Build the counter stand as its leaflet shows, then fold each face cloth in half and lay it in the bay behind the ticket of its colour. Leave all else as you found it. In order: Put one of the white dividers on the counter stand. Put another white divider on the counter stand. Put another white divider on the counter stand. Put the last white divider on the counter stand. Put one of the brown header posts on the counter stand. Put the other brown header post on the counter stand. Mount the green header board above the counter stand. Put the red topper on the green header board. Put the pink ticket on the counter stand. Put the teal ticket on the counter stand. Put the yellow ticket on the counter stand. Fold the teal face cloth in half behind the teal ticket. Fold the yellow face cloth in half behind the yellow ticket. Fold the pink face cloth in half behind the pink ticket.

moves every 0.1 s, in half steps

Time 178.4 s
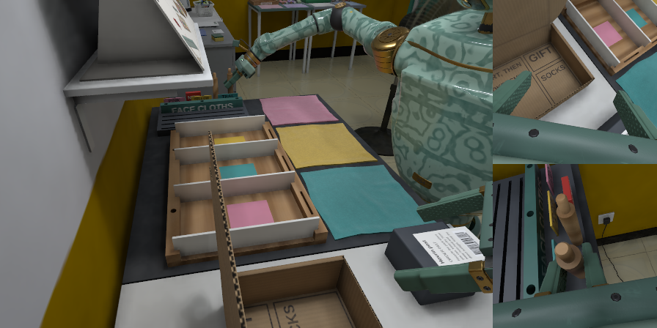C534 R480608547427567487482499598021e589548551 L550570309442571541558500582110e629585299

R502472500
R502468502
R500466502
R500464500
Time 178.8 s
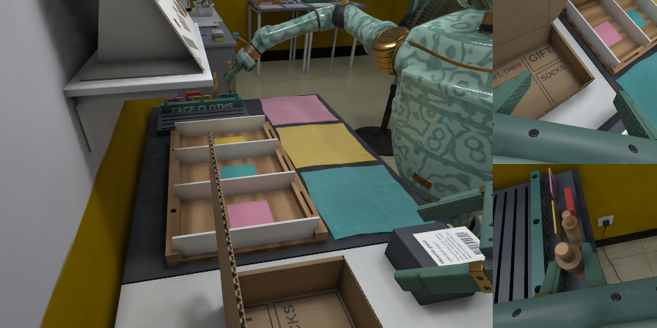C534 R481601547427567487482499598021e590546551 L550570309442571541558500582110e629585299

R502466500
R502470498
R500476488
R498482473
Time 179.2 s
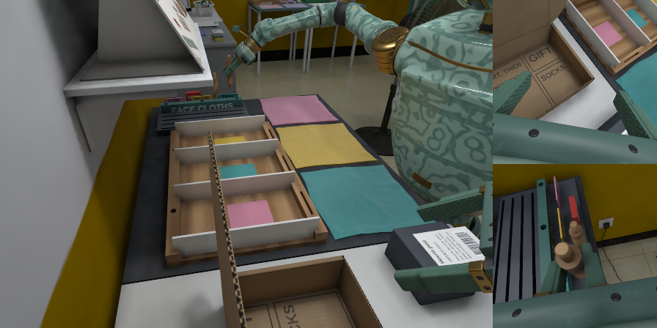C534 R481595545427567487482499598021e592544551 L550570309442571541558500582110e629585299

R497484457
R497482443
R498488433498498502500
R497496427
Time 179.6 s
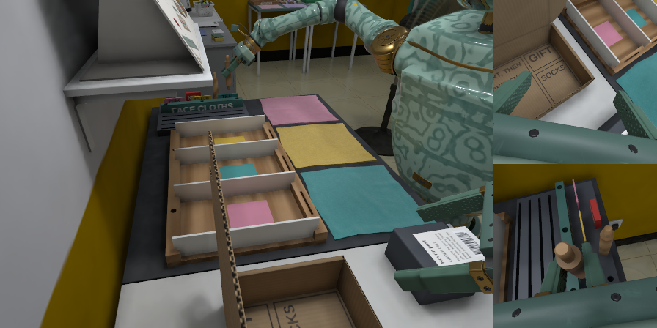C534 R480593532427567487482500598021e590541550 L550570309442571541558500582110e629585299

R497498425500496500500
R500498423500494500500
R500498421e478514497
R502498421498496500500e478524499
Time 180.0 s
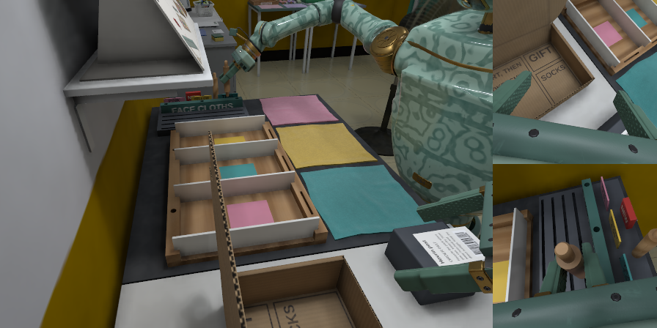C534 R479593515427567484479500598021e586541549 L550570309442571541558500582110e629585299

R502498421500496500500e472522496
R502500419500496500500
R503500417500496500500
R502498419500496500500
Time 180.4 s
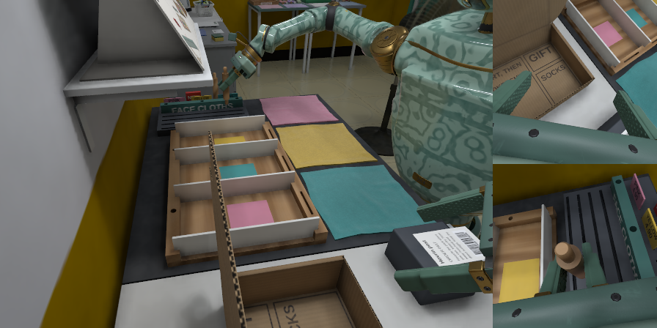C534 R479593497428567483476500597021e579547548 L550570309442571541558500582110e629585299

R502498419498496500500
R503498417498494500500
R503498417
R503498417500496502500
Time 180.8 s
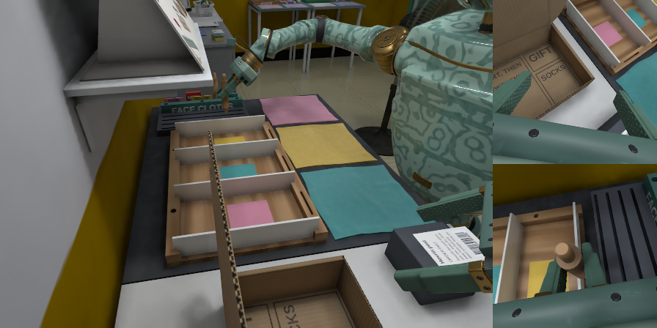C534 R479593479429567480473501596021e569557544 L550570309442571541558500582110e629585299

R503498417500496502500
R503500417500496500500
R503498417500496500500
R503498417500496500500
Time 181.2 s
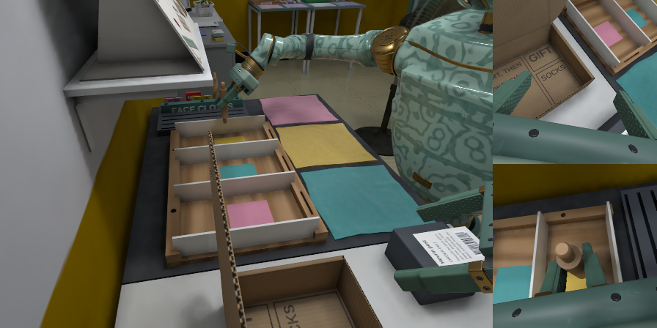C534 R480593460429567478470501595021e557569535 L550570309442571541558500582110e629585299

R502498419500496500500
R500498419500496502500e453530440
R500500421500496502500
R498500421500496500500
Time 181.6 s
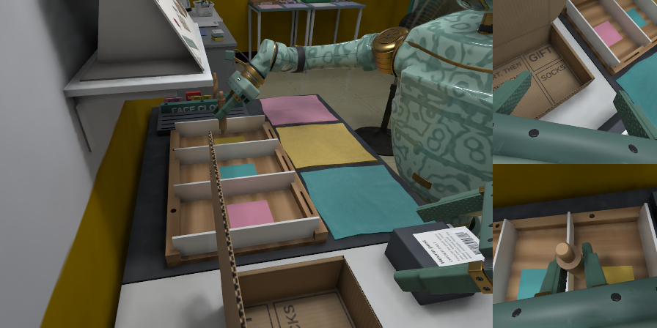C534 R479593442430567476468500595021e546577521 L550570309442571541558500582110e629585299

R498498423500496500500
R498498423500496500500
R495498424500496500500
R493498424500496502500
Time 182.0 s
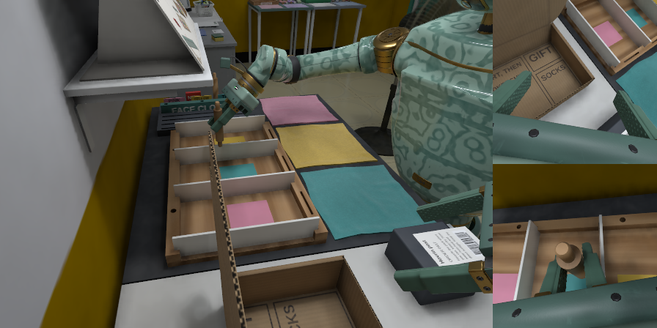C534 R478593425431567474465500594021e538581505 L550570309442571541558500582110e629585299

R493500426500496502500
R493498428498496500500
R490498432498496500500
R488498431500496502500
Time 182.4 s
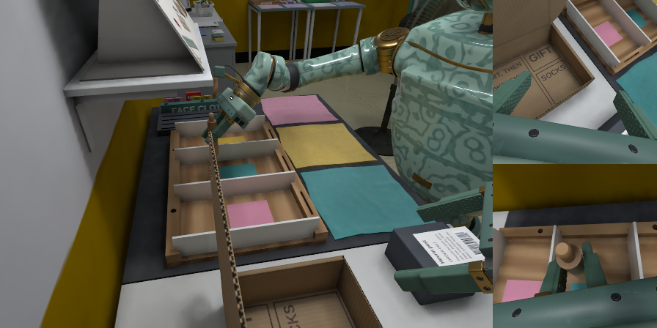C534 R475593409432567472462500593021e534582490 L550570309442571541558500582110e629585299

R486498433500496502500
R484498435500496500500
R481500436500494500500
R479498440
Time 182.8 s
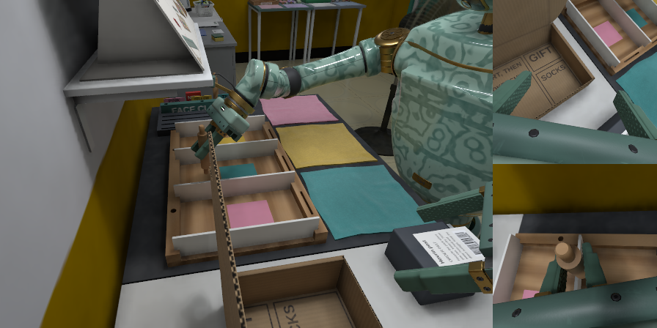C534 R471594394433568470459500591021e532581476 L550570309442571541558500582110e629585299

R477500442498498502500
R473504441498498502500
R466516442
R460528445
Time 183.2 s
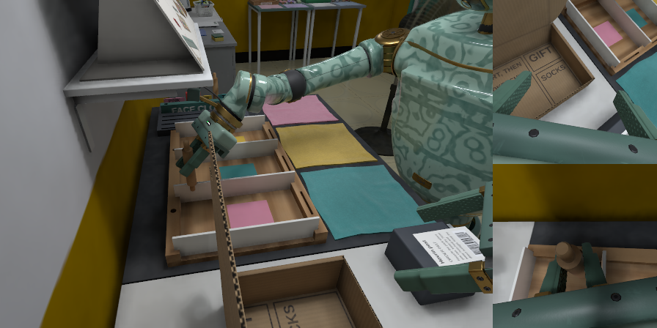C534 R464596381433567469458500591021e533578462 L550570309442571541558500582110e629585299

R455534461
R455530477
R461526492
R472518500
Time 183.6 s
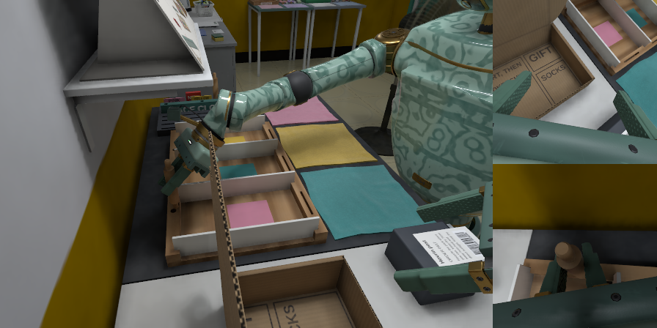C534 R455603376433567469458500591021e535576451 L550570309442571541558500582110e629585299

R485508504
hold
R500500502
hold
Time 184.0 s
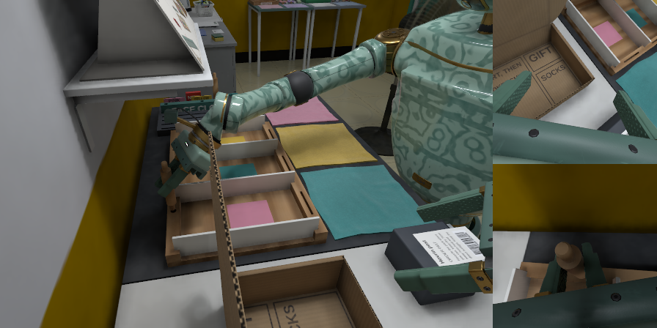C534 R454604376433567469458500591021e536576450 L550570309442571541558500582110e629585299

hold
R500498502
R500500502
R502504502
R502506502
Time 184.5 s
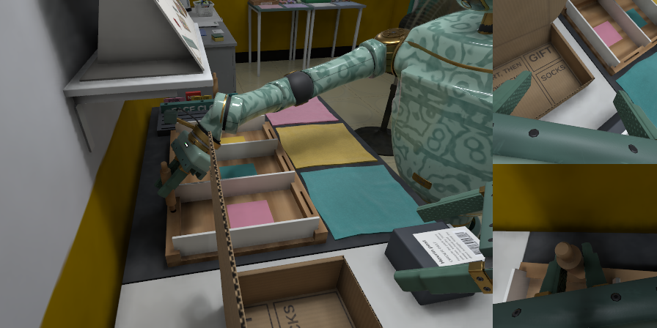C534 R454605376433567469458500591021e536576450 L550570309442571541558500582110e629585299

hold
R500502500
R502502500
R502502500
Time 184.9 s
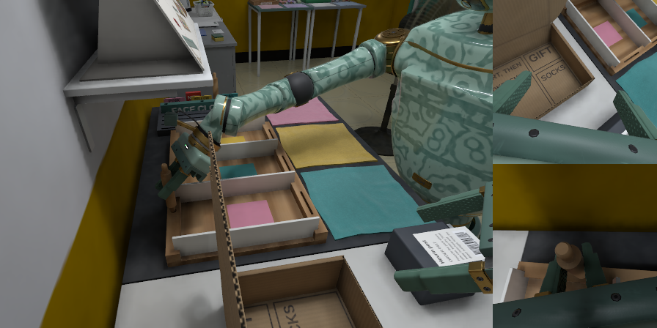C534 R454606376433567469458500591021e536576450 L550570309442571541558500582110e629585299

R500502500
R500504500
R500506500
R500506500
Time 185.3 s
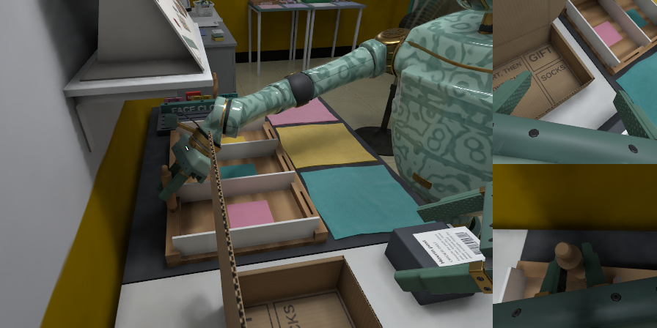C534 R454607376433567469458501591021e536577450 L550570309442571541558500582110e629585299

R500504502
R500504502
R500506502
R500506500e500496502
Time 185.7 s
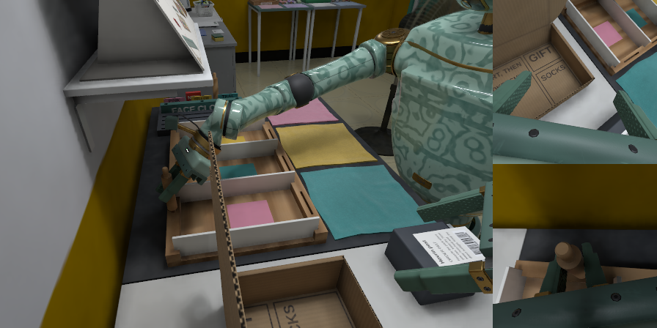C534 R454608376433567469458501591021e536577450 L550570309442571541558500582110e629585299

R500506500
R500504502
R500506500
hold
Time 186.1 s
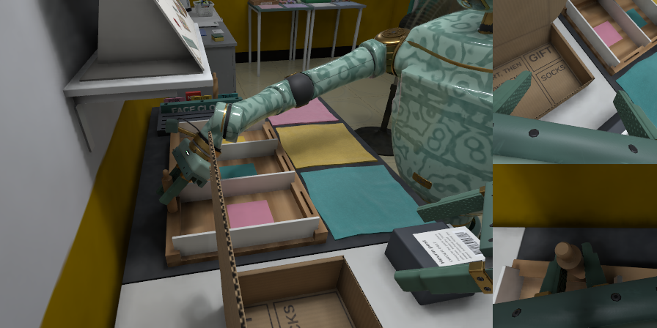C534 R454610376433567469458501591021e536577450 L550570309442571541558500582110e629585299

R502502500
hold
R500502500
R500502500
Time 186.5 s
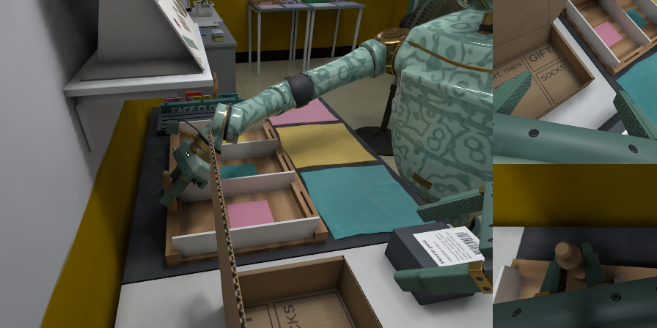C534 R454610376433567469458500591021e536578450 L550570309442571541558500582110e629585299

R500502500
R500504500
R500506502
hold
R500508500
R500510500
R500512500
hold
R500514502
R500516502
R500500500
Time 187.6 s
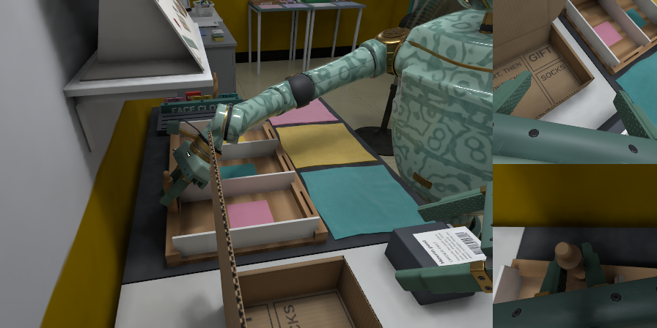C534 R454610376432566468458500591021e536578450 L550570309442571541558500582110e629585299

hold
hold
hold
hold
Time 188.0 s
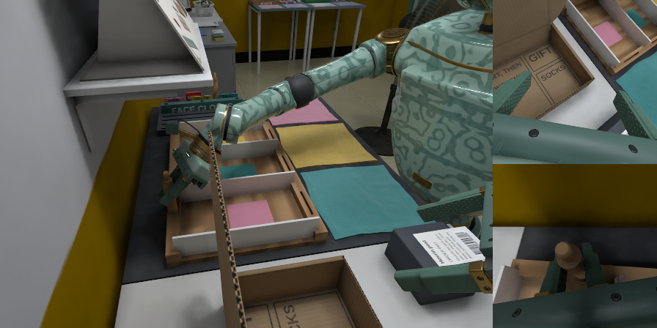C534 R454610376433567469458500591021e536578450 L550570309442571541558500582110e629585299

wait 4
R502498500
hold
R500496502
hold
hold
R502496500
